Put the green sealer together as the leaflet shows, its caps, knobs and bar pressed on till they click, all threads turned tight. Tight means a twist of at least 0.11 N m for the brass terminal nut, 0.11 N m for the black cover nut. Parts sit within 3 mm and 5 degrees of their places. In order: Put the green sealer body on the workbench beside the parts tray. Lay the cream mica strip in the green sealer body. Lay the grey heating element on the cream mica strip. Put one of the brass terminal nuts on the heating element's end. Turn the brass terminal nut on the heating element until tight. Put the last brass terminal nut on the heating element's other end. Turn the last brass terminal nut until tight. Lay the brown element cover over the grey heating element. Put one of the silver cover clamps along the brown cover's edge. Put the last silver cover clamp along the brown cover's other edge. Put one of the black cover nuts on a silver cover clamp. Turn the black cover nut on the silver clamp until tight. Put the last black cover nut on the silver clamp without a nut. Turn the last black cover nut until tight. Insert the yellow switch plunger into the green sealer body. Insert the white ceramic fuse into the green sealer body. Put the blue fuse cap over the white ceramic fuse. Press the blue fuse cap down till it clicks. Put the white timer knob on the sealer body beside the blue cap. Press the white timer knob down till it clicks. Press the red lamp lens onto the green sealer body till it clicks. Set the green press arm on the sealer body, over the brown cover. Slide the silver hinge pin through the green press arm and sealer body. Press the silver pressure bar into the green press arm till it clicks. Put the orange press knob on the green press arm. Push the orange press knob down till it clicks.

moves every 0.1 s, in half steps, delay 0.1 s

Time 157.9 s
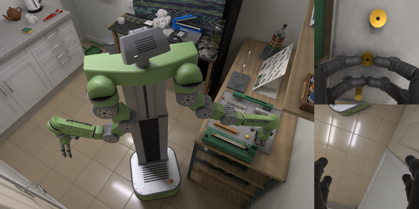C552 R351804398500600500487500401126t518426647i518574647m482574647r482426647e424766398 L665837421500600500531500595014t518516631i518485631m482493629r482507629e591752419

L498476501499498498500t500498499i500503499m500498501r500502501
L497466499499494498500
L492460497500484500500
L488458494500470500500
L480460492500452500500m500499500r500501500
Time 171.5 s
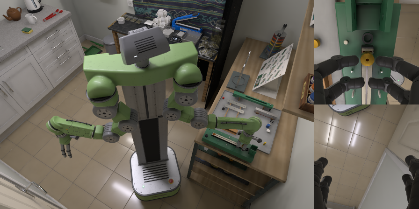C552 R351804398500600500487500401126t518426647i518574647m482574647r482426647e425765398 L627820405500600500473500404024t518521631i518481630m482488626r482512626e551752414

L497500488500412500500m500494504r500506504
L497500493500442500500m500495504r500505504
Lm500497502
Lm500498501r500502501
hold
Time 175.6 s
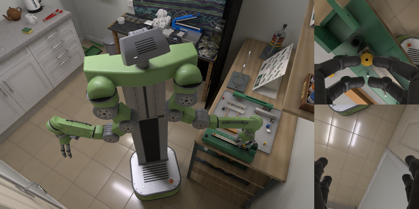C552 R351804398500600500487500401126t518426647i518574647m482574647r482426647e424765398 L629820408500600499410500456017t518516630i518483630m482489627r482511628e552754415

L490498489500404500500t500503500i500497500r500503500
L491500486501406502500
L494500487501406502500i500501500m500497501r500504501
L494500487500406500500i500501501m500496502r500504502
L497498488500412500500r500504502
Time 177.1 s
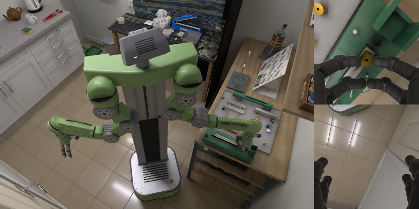C552 R351804398500600500487500401126t518426647i518574647m482574647r482426647e424765398 L627821404500600500495500400016t517516630i518484629m482494623r482506623e551750414

L504498518500618500500i500530478
L509498518500624500500i500530479
L514500515500624500500t500480487i500528480m500516489r500484489
L516502510502616499500t499486491i500521487m500511493r500489492
L512502506502578499500t499495497i500508496m500504498r500496498
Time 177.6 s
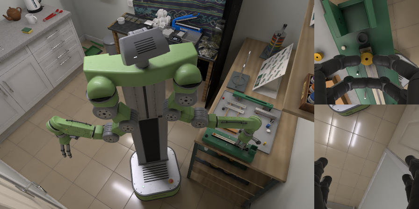C552 R351804398500600500487500401126t518426647i518574647m482574647r482426647e424765398 L629820408500600499415500448016t520515631i518484631m482495626r482506626e553753415

L505502502500530500500t500501500i500500499m500499500r500500499
L496502497500474500500t500502500i500499500r500501500
L491502495500430500500t500503500i500497500m500498500r500502500
L488502493500408500500t500503501i500496501m500498500r500502500
L489500490500406500500t500503501i500497500r500502500
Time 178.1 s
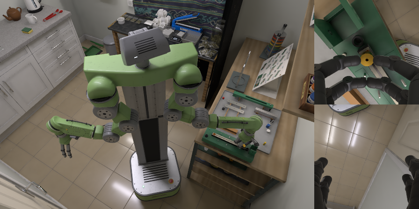C552 R351804398500600500487500401126t518426647i518574647m482574647r482426647e424765398 L629821407500600500419500441020t519518631i518482631m482493626r482508626e552752414

L490498489500406500500t500502500i500499500
L492498488500406500500t500500499m500495501r500505501
L494500487498406501500m500492503r500507503
L498500486498412501500t499494499i500503500m500495504r500504504
L499500489500438500500i500505500
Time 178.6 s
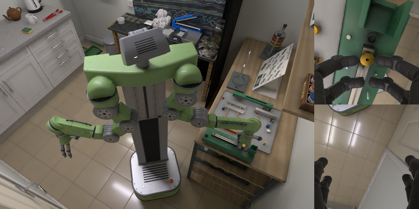C552 R351804398500600500487500401126t518426647i518574647m482574647r482426647e425765398 L627820404500600499497499400021t519518631i518481631m482486629r482515629e551749414

L500500496501470502500t499498500i500502500m500498502r500502502
L498500501500494500500t500495497i500507496m500506497r500494497
L500500504500512500500t500490494i500515491m500514492r500486492
L501500511500554500500t500486492i500519488m500518489r500482488
L502500517500596500500t500487493i500517490m500511493r500488493
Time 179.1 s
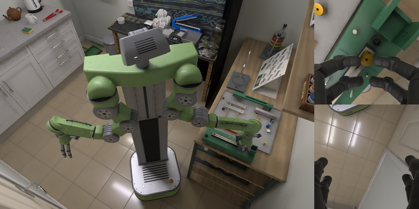C552 R351804398500600500487500401126t518426647i518574647m482574647r482426647e424765398 L627820404500600500495500400016t518516630i518484630m482494625r482506625e551748414

L504500518500618500500t500486493i500518491m500508497r500491496
L509500518500622500500t501488494i500515493m500506499r500494498
L512500516500624500500t501491496i500512495m500502500r500497500
L515502513502616499500t500494497i500508497m500501500r500499500
L512502506502578499500t499498499i500503499m500500499r500499499
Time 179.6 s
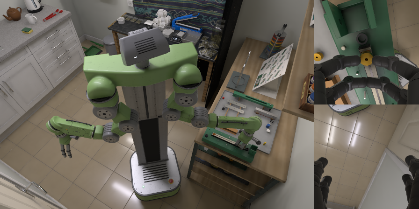C552 R351804398500600500487500401126t518426647i518574647m482574647r482426647e424765398 L629820408500600500410500456015t519515631i518483631m482494627r482506627e553752414

L505502502500530500500t499501500i500499500m500500499r500500499
L497502499500474500500t500502500i500498500m500499499r500501499
L489502496500430500500t500503500i500497500m500499500r500502500
L488502493500408500500t500503500i500497500m500498500r500502500
L489500490500404500500t500504500i500496500m500496500r500504500
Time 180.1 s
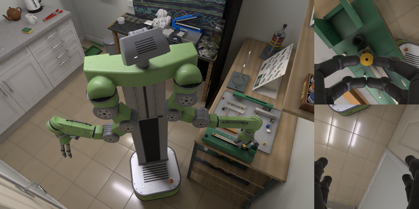C552 R351804398500600500487500401126t518426647i518574647m482574647r482426647e424765398 L628821407500600500424500435021t518518631i518481631m482492626r482508627e552751414

L491498486500406500500i500498500
L493500486500406500500t500501500i500501500m500493502r500506502
L496500487500406500500t500499500m500493503r500507503
L497500488498412501500m500494503r500506503
L498498492498444501500m500496503r500504502
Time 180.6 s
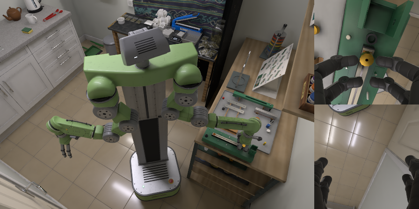C552 R351804398500600500487500401126t518426647i518574647m482574647r482426647e425765398 L627821404500600500497500400023t518520631i518481631m482484629r482516629e551747414

L499498498500478500500
Lm500498501r500502501
L500500500500500500500
hold
Lt500496500i500503500m500503500r500497500
L500500500500496500500t500496498i500504498m500505498r500495498
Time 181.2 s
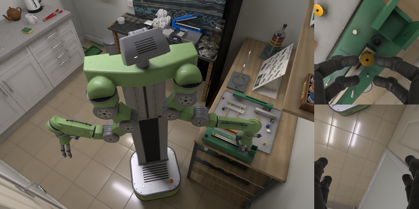C552 R351804398500600500487500401126t518426647i518574647m482574647r482426647e424765398 L627820403500600500507500400022t518519631i518481631m482481631r482519631e551747414

L499500498500492500500t500487493i500518490m500519490r500481490
L500500500500496500500t500501500i500503500m500503500r500497500e500510500
L501500502500512500500t500498499i500504499m500501500r500499500
L500500509500554500500i500505499
L502500514500596500500t500496499m500500501r500500501
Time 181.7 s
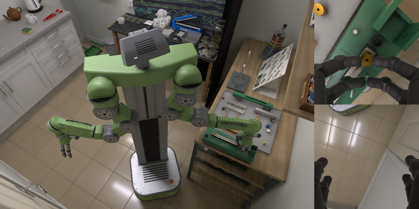C552 R351804398500600500487500401126t518426647i518574647m482574647r482426647e424765398 L627820404500600500495500400015t518516630i518485630m482489628r482511628e551748414

L506502517500618500500i500506498m500502500r500498500
L510502515500624500500t500495498i500507497m500503499r500497499
L513502514500624500500t500494498i500508497m500504498r500496498
L514502511500616500500t500496499i500507498m500502499r500498499
L512502506502578499500t500499499i500502499m500499500r500501500
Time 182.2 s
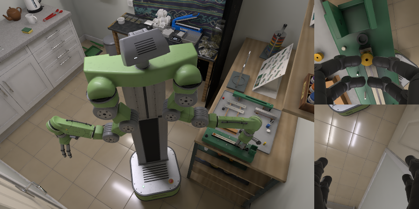C552 R351804399500600500487500401126t518426647i518574647m482574647r482426647e424765398 L629820407500600499415500447015t518515630i518484630m482492627r482508627e553752415

Lt500501500i500499500m500497501r500503501
L496502497500474500500t500502500i500498500m500496501r500504501
L489502496500430500500t500502500i500497500m500496501r500504501
L488500493500408500500t500503500i500497500m500496501r500504501
L489500490500406500500t500503500i500497500m500497500r500503500
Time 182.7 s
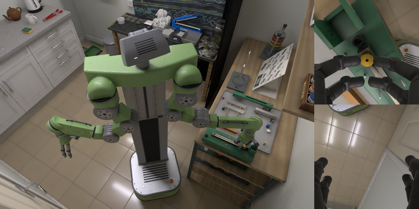C552 R351804398500600500487500401126t518426647i518574647m482574647r482426647e424765398 L629821407500600500419500442019t518518630i518482630m482488628r482512628e552751414

L492498488500406500500t500503500
L492500488498406501500t500501500i500500501m500496501r500504501
L496498487498404501500t500499501m500495502r500505502
L496500487501410502500t500495500i500502500m500500502r500500502
L498500492500438500500t500494500i500505500
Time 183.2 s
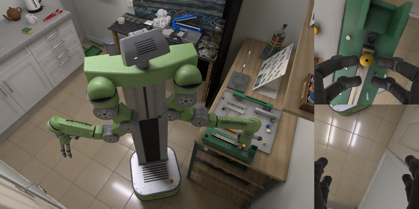C552 R351804398500600500487500401126t518426647i518574647m482574647r482426647e424765398 L627820404500600500498500400021t518519630i518481631m482483630r482517630e551747414

L500500496500470500500t500492497i500510495m500510496r500490496
L500498500500494500500t500486491i500522486m500521486r500479486
L499500503500514500500t500483488i500525482m500523483r500477483
L500500509500554500500t501484490i500523485m500514491r500486491
L501500515500596500500t501486492i500520489m500510495r500490495
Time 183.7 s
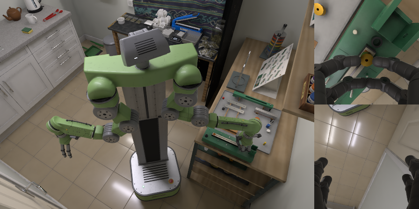C552 R351804398500600500487500401126t518426647i518574647m482574647r482426647e424765398 L627821403500600500503500400016t517516630i518484630m482493625r482507625e551747414

L504500518500618500500t501490495i500514493m500505499r500495499
L510500517500624500500t500492496i500512495m500503500r500498500
L514500515500624500500t500493496i500511495m500501500r500499500
L514502511499616498500t500495498i500508497
L512502506501578497500t500498499i500503499m500500499r500499500
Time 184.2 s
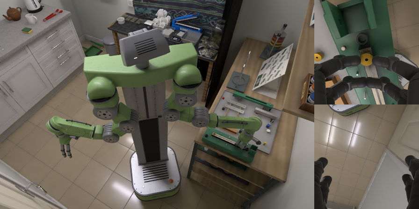C552 R351804398500600500487500401126t518426647i518574647m482574647r482426647e424765398 L629820407500600499415499448016t518515631i518484631m482494627r482507627e553751415

L505502502502530499500t500501500i500499500r500500499
L496502497501474502500t500501500i500498500m500499500r500501500
L491502495501430502500t500502500i500497500m500498500r500502500
L488500493500408500500t500503500i500497500m500497500r500503500
L489498490500406500500t500505500i500496500m500496500r500504500
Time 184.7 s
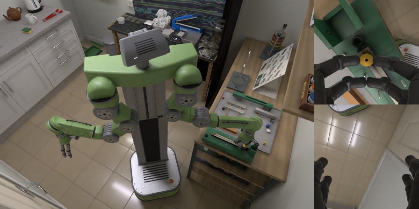C552 R351804398500600500487500401126t518426647i518574647m482574647r482426647e424765398 L628821407500600500424500435021t518518631i518481631m482491627r482508627e552749414

L490498489500406500500i500498500
L492500488500406500500t500501500i500501500m500494502r500507502
L496500487500406500500t500499500m500493503r500507503
L498500486500412500500t500498500m500494503r500506503
L498498492500444500500m500496502r500504502
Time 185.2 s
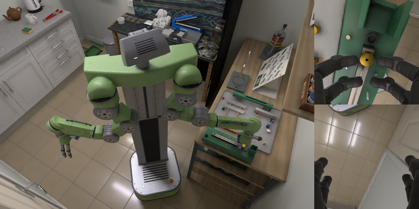C552 R351804398500600500487500401126t518426647i518574647m482574647r482426647e424765398 L627820404500600500497500400023t518520631i518481631m482483629r482517629e551746414

L499500498500478500500
hold
hold
L500498500500496500500t500496500i500503500m500502501r500498501
L499498498500492500500t500496499i500505498m500504499r500496499e500504500
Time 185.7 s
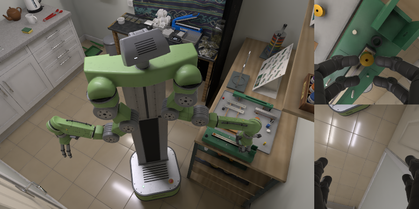C552 R351804398500600500487500401126t518426647i518574647m482574647r482426647e424765398 L627821403500600500508500400021t518518631i518481631m482482630r482518630e552746413

L500500500500496500500t500487493i500519490m500518490r500482490e498510501
L499502503500512500500t500486491i500521487m500520487r500480487
L500500509500554500500t500487493i500518490m500514492r500486492
L501500515500596500500i500519489m500508497r500492497
L504502518500618500500t500486492i500520488m500509496r500491496
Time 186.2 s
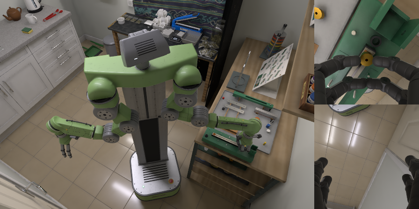C552 R351804398500600500487500401126t518426647i518574647m482574647r482426647e424765398 L627820405500600500475500403016t518515630i518483630m482494625r482507625e551748414

L509502518500622500500i500521487r500490495
L514502515500624500500t500488493i500519489m500507496r500493496
L514502511500616500500t500492496i500512494m500503498r500496498
L510502506500578500500t500497498i500504498m500501499r500499499
Lt500501500i500499500m500499500r500501500
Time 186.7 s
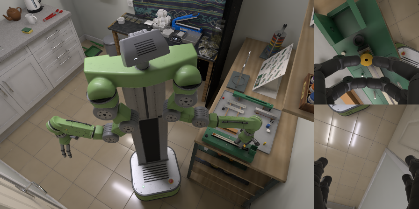C552 R351804398500600500487500401126t518426647i518574647m482574647r482426647e424765398 L630820408500600499406500467016t518515631i518483630m482493626r482506626e553751415

L497502499502474499500t500502500
L491502495502430499500t500502500i500498500m500498500r500502500
L488502493500408500500t500503500i500497500m500498500r500503500
L489500490501404502500t500504500i500496500m500496500r500504500
L490498489501404502500t500502500i500498500m500494501r500506501
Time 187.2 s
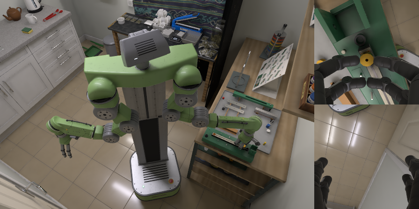C552 R351804398500600500487500401126t518426647i518574647m482574647r482426647e424765398 L628821407500600500430500429021t518518630i518481630m482491626r482509626e552749414

L494498487500406500500i500501500m500493503r500507503
L496500487500406500500m500493503r500506503
L496500487498412501500t500494500m500499503r500501503
L497498490500438500500i500504500m500501502
L500498496500470500500i500504500
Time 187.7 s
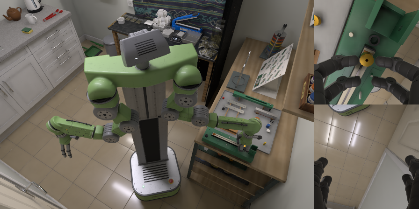C552 R351804398500600500487500401126t518426647i518574647m482574647r482426647e424765398 L627821403500600500503500400020t518517630i518481630m482484629r482516630e552746414

L500500500500494500500t501500500i500502500m500499501r500501501
L500500504500512500500t500497498i500504498m500504498r500496498
L501500511500554500500
L503500516500596500500i500504498m500505498r500495498
L504502518500618500500
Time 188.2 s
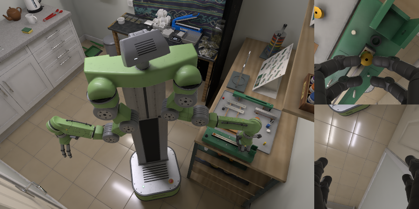C552 R351804398500600500487500401126t518426647i518574647m482574647r482426647e424765398 L627820405500600500475500403015t518515630i518484629m482489628r482512628e552747414

L508502516500624500500
L511502514500624500500t500497499
L514502511500616500500i500503499
L510502506500578500500t500499500i500501500
Lt500501500i500499500m500499500r500501500
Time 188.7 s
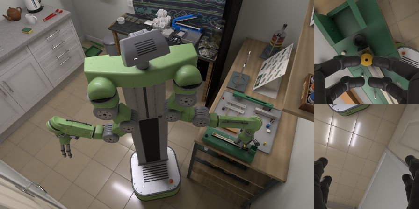C552 R351804398500600500487500401126t518426647i518574647m482574647r482426647e424765398 L629820408500600500407500463015t518515630i518484629m482490628r482510628e554750414

L496502500500474500500t500502500m500498500r500502500
L491502495500430500500t500503500i500498500m500497500r500503500
L488500493500408500500t500503500i500497500m500497500r500503500
L489498490500404500500i500497500
L490500489500406500500t500501500i500499500
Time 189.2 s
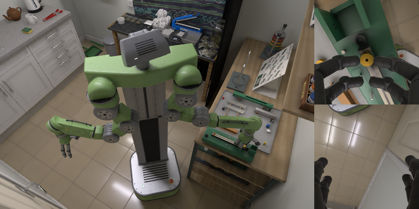C552 R351804398500600500487500401126t518426647i518574647m482574647r482426647e424765398 L628821406500600500437500423021t518518630i518481629m482487628r482513628e552748414

L494500487500406500500i500501500m500496501r500504501
L496500487501406502500i500501501m500495502r500505502
L498498486500412500500
L498498492500444500500i500500501
L498500496500478500500
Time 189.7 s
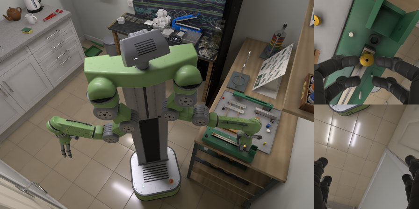C552 R351804398500600500487500401126t518426647i518574647m482574647r482426647e424765398 L627821403500600500503500400022t518519630i518481630m482482630r482518630e551745413

L500500500
Lr500501501
L501498502498500501500t500497501i500503500m500502501r500498501
L500498500498496501500t500496499i500504498m500504498r500496498
L500500500500492500500t500487494i500518490m500518490r500482490e498506501
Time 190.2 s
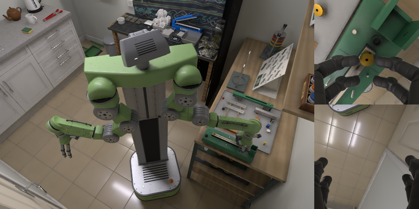C552 R351804398500600500487500401126t518426647i518574647m482574647r482426647e424765398 L627820403500600499508499400018t518517630i518483630m482483630r482517630e552744414

Re500500500 L499500503500498500500t500500499i500502500m500502500r500498500e496514500
L500500504500512500500t500498499i500505499m500501501r500499501
L500502509500554500500t501497499m500497503r500503503
L502502514500596500500t500494498i500506498m500502499r500498499
L506502517500618500500i500507498m500503499r500497499
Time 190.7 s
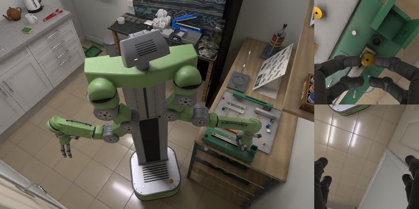C552 R351804398500600500487500401126t518426647i518574647m482574647r482426647e424765398 L627820404500600500485500401016t518516630i518484630m482489628r482511629e551747414

L510502517500624500500r500497499
L511502514500624500500t500494497i500509496m500502499r500497499
L514502511502616499500t500495498i500507497r500498499
L510502506500578500500t500498499i500502499m500500499r500501500
L504502503500530500500t500501500i500499500m500499501r500502501
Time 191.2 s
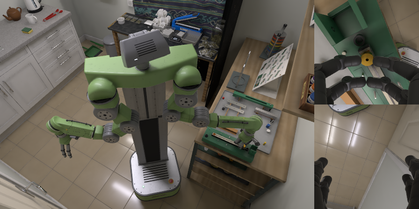C552 R351804398500600500487500401126t518426647i518574647m482574647r482426647e424765398 L630820408500600500406500467016t518516630i518484630m482492627r482508627e554751414

L496502500500474500500t500502500i500498500m500497501r500503501
L489502496500430500500t500503500i500498500m500496501r500504500
L488500493500408500500t500503500i500497500m500496500r500504500
L489498490500406500500m500494501r500506501
L490500489500406500500i500499500m500494502r500506502
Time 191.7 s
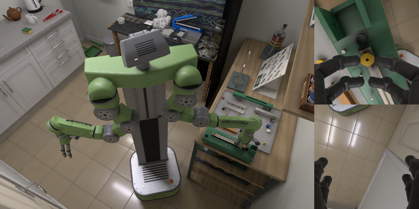C552 R351804398500600500487500401126t518426647i518574647m482574647r482426647e424765398 L628821407500600500430500428021t518519630i518482630m482488628r482512628e552749414

L492500488500406500500m500495502r500505502
L496500487500406500500t500499501m500496502r500504502
L498498486500412500500t500495500i500502500m500501501r500499501
L500498491500438500500t500494500i500504500m500503501r500497501
L500498496500470500500i500504501
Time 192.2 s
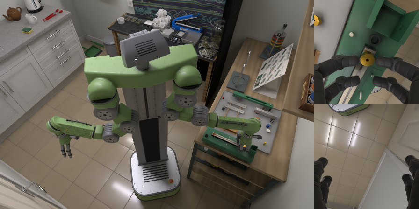C552 R351804398500600500487500401126t518426647i518574647m482574647r482426647e424765398 L627821403500600500503500400019t518517631i518482630m482483630r482517630e551745414

L498500501t501497498i500504498m500504498r500496498
L498502505498512501500
L501502511501554502500t500496498i500506497m500504498r500496498
L503502516500596500500i500504498
L504502518500618500500i500504499
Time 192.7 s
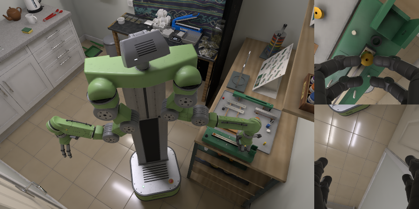C552 R351804398500600500487500401126t518426647i518574647m482574647r482426647e424765398 L627820404500600500486500401016t519516630i518484630m482488629r482512628e552746414

L507502519500624500500
L510502517500626500500
L513502514500618500500t500498499i500503499
L509502509502578499500t500499500i500501500
Lt500501500i500499500m500499500r500501500
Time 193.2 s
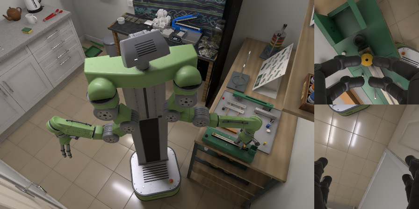C552 R351804398500600500487500401126t518426647i518574647m482574647r482426647e424765398 L630820408500600499407500463015t518515630i518484630m482490628r482511628e554750414

L496502500500474500500t500502500i500498500m500498500r500502500
L489502496500430500500t500503500i500498500m500497500r500503500
L489500492500408500500t500503500i500497500m500497500r500503500
L489500490500406500500i500499500
L492498488498406501500
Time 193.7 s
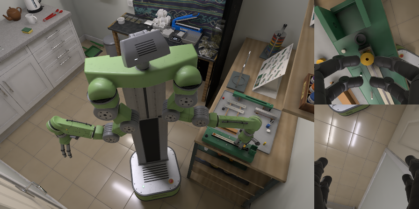C552 R351804398500600500487500401126t518426647i518574647m482574647r482426647e424765398 L628821407500600500436500423021t518519630i518482630m482486628r482514628e552748414

L491500486498406501500m500497500r500503500
L496500487500406500500m500496501r500504501
L498500487501412502500i500500501m500496502r500504502
L498498492500444500500t500500501
L498498496500478500500
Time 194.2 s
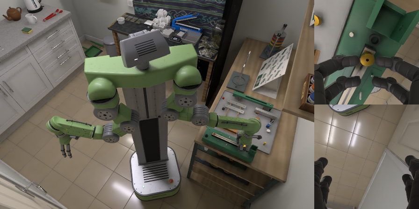C552 R351804398500600500487500401126t518426647i518574647m482574647r482426647e424765398 L627821404500600500503500400022t518519630i518482630m482482630r482518630e552745414

Li500499500m500499501
hold
L501500502500500500500t500496500i500503500m500502501r500498501
L502500499500496500500t500496498i500505498m500504498r500496498e500508500
L502498499500492500500t500487493i500519489m500519489r500482490e500510500
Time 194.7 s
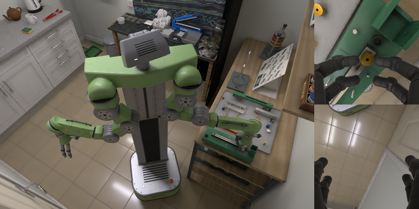C552 R351804398500600500487500401126t518426647i518574647m482574647r482426647e424766398 L627821403500600500509500400017t518517630i518484630m482484630r482516629e552745413

L500498500500498500500t500480486i500528479m500528478r500472479
L501500502500512500500t500481488i500527481m500523484r500477484
L502500508500554500500t501479487i500528480m500517490r500483490
L503500516499596498500t501481488i500527482m500515492r500485492
L507500519499618498500t501482488i500526483m500514492r500486492
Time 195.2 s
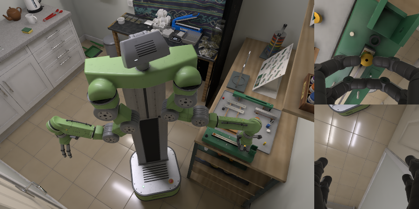C552 R351804398500600500487500401126t518426647i518574647m482574647r482426647e424766398 L627820405500600500475500403016t519515631i518484630m482495625r482506625e551747414

L510502517500624500500t499485490i500522486m500510494r500490493
L514502515502624499500t500489493i500517490m500505497r500495497
L517502512502616499500t500493496i500511494m500502499r500498499
L512502507500578500500t500497499i500504499m500501500r500499500
L505502502500530500500t501500500i500499500m500500499r500499500
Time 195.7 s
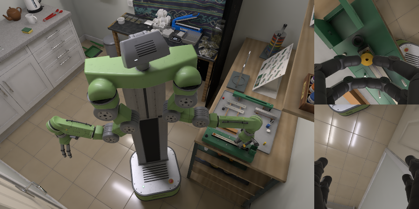C552 R351804398500600500487500401126t518426647i518574647m482574647r482426647e424766398 L630820408500600499405500469016t519516631i518484631m482494626r482507626e554751415

L497502499500474500500t500501500i500498500m500499500r500501500
L491502495501430502500t500502500i500497500m500499500r500502500
L488502493501408502500t500503500i500497500m500498500r500503500
L489500490500404500500t500504500i500496500m500497500r500503500
L490500489500406500500t500504500i500498500m500497500r500503500
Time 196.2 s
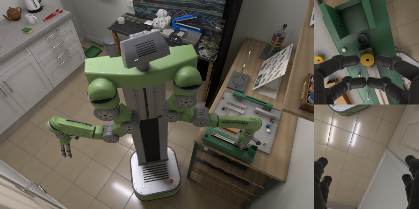C552 R351804398500600500487500401126t518426647i518574647m482574647r482426647e424766398 L628821406500600500443500418024t519520631i518480631m482491626r482510627e552749414

L492498488500406500500t500502500i500500501m500495501r500504501
L496500487500406500500t500499500i500501500m500493503r500506502
L498500486500412500500t499493500i500503500m500496505r500503504
L499498489500438500500t499496499m500496503r500503503
L498498496500470500500t500492496i500510495m500507497r500493497
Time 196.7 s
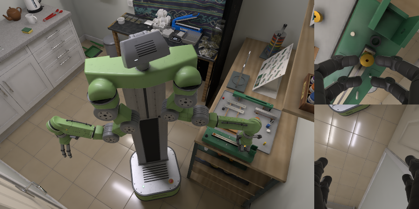C552 R351804398500600500487500401126t518426647i518574647m482574647r482426647e424766398 L627821403500600500507500400019t518517631i518482631m482485630r482515630e552746414

L498500501500494500500t500486492i500520488m500519489r500481489
L500500504500512500500t500487493i500518489
L501500511500554500500t500486493i500519489m500512494r500488494
L502500517500596500500i500520489m500510495
L507502519500620500500t500487493i500518490m500509496r500492496
